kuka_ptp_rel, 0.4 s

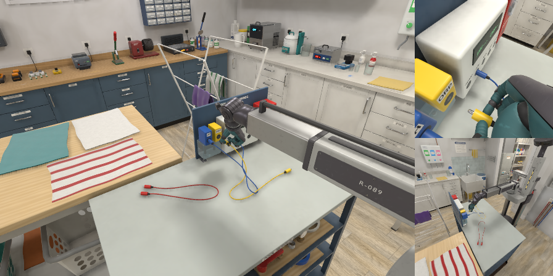R joints -8 91 197 -18 -75 106, 809 65 132, 33 38 -86, 8 -92 -37, 0, tips 19 36 104, 19 58 104, 7 32 70, -8 29 64, -17 31 56. Torso joints 710. Base. Camera 87 557 708, 74 -41 -53, -51 -86 -4

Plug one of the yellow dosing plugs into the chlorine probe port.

PTP_REL {A1 0.03, A2 -0.12, A3 0.9, A4 -0.13, A5 0.05, A6 -0.23}
GRIP(0.1)
SET_thumb({thumb_x -1.8, thumb_y -8.4, thumb_z 6.8})
SET_index({index_x -2.3, index_y 8.6, index_z 8.4})
SET_middle({middle_x 0.0, middle_y -0.1, middle_z -1.2})
SET_ring({ring_x 0.8, ring_y -0.5, ring_z -1.2})
SET_little({little_x 0.3, little_y 0.1, little_z -1.0})
